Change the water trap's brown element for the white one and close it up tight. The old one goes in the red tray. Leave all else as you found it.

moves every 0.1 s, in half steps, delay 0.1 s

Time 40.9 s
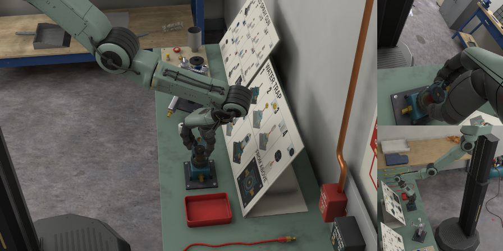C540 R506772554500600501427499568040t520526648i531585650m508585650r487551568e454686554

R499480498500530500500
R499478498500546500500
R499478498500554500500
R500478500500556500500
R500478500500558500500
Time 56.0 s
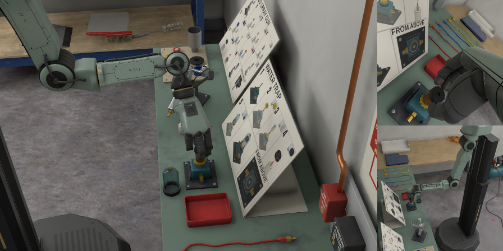C540 R506772554501600500523500403039t520527648i530585650m508585649r487548579e409712573

R502500499501586504500
R500500500503586503500
R500498500501586502500
R500498500500572503500
R500498500503538503500
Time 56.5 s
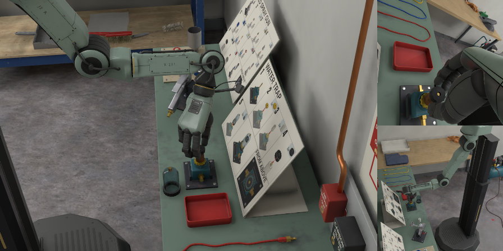C540 R506772554501600499439500421039t520527648i530585650m508585649r487548579e438699574

hold
hold
hold
Rt500502500i500499500m500498500
Rt500504500i500496500m500496500
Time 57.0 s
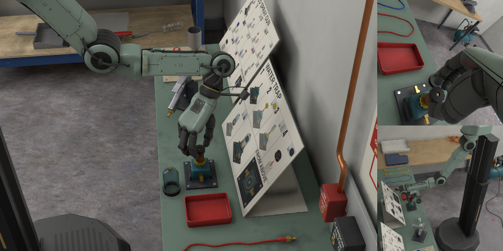C540 R506772554500600500431500427038t520527648i530585650m508585649r487548579e440698574

hold
R500500500500498500500t500503500i500497500m500496500
Rt500503500i500497500m500496500
R498500501500498500500t500498500i500497500m500496500
Ri500496500m500501500
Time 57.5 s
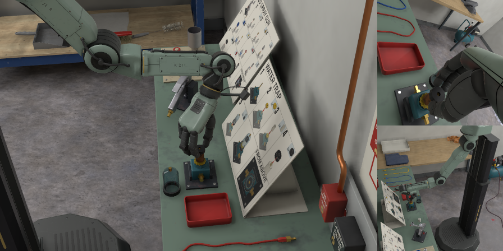C540 R506772554500600500432500427029t520531648i530580650m508579650r487548579e439698574

R500500500500492500500t500506499i500499500m500498499
R501500502500462500500t501514497i500496499m499495498r500500497
R500500503500432500500t501515497i499495498m499493498r500500496
R498500501499418498500t500511498m500495499
R497500500499414498500t500511497i499494498m500494498r500500497
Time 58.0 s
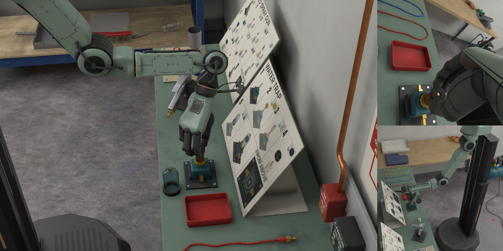C540 R506772554500600501462501407026t521534648i530579649m508579649r487548576e426705575

R499500498500414500500t500513496i499493498m500493497r500500497
R499500498500414500500t500514496r500500497
R499500498500418497500t500515496i499492498m500492497r500501497
R498500501500424497500r500501497
R500498500500430497500
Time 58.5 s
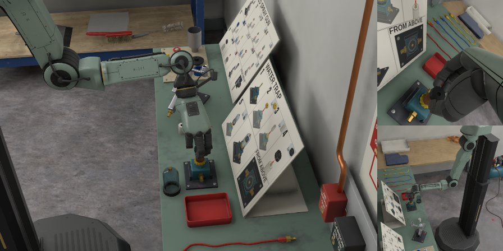C540 R506772554499600501540501408026t521533648i530578649m508578649r487549571e403713572

R500500500500434497500m500492498r500501497
R500500500500438497500
R500498500500442497500
R500500500502446499500t499516496r500502499
R500500500502450499500
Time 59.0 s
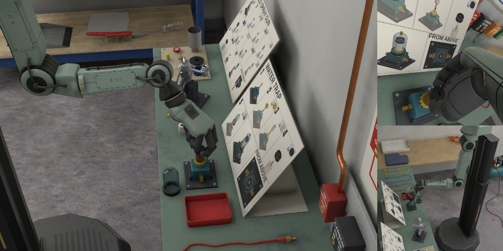C540 R506772554499600500585501448025t521533648i530578649m508578649r487550568e392714570

R500498500502450499500
R500500500502450499500
R500500500502450499500
R500500500502450499500
R500500500500448500500
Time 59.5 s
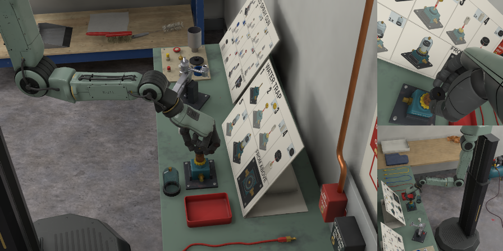C540 R506772554500600500600500493025t519533648i530578649m508578649r487552567e392714568

R500500500500446500500
R502500499500446500500
R502500499500442500500
R500500500500438500500
R500500500501432502500
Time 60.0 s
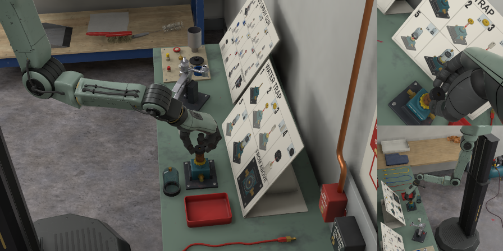C540 R506772554500600500589500546025t519533648i530577649m508578649r487552567e401713564

R502500499501426502500
R502500499501422502500
R501500502501420502500
R501500502500416503500
R501500502498414501500
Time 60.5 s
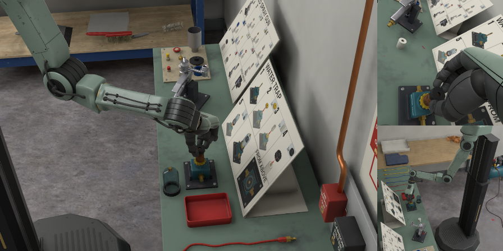C540 R506772554501600500536499593025t519533648i530577649m508578649r487552567e423706555

R501500502498414501500
R501498502500414503500t501517496i499494499
R501498502500414503500
R501500502500414503500
R500500503498414501500
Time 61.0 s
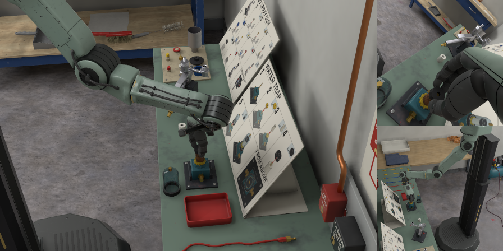C540 R506772554501600501456500590025t521533648i530578650m508578650r487552567e447691552

R500498503498414501500
R500498503497424503500
R498500501497456503500t498516496i499493498
hold
hold
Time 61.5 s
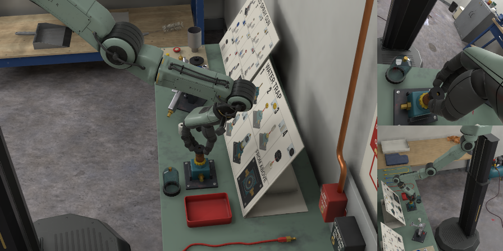C540 R506772554500600502413499549025t521533648i530578650m508578650r487552567e457683556

R498500501t499514496m499493497
R500500503497502500500t500506499i500497500m500497499
Rt501500500i500501500m501500500
Rt500499500
R498500501498502501500i500501500m500501500
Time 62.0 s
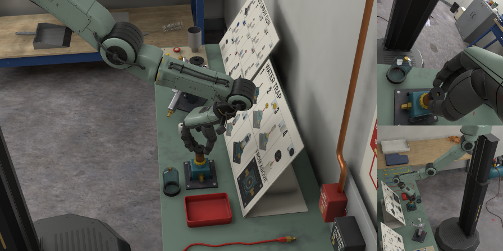C540 R506772554500600501413500550028t521532649i531579650m509579650r487552567e457683557

R500500500498508501500t499500500i500501500
R500500500500538500500t500499500i500502500m499503500
R499500498500570500500t500496500i500505500m500506500r500499502
R499500498500582500500t499495500i500505500m500505500r500498506
R499500498502586499500t499497500r500499506
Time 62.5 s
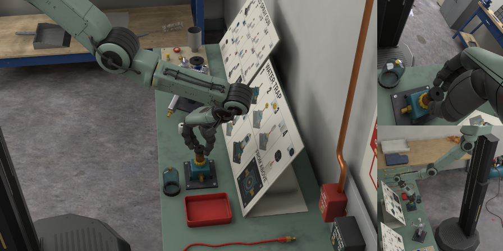C540 R506772554500600500437500577036t521528649i531583650m508583650r487551569e449690553

R497502500502586499500t499500500i500501500r500499507
R497502500500586500500r500499506
R500502500500586500500r500498505
R500500500502586499500
R497500500502588499500
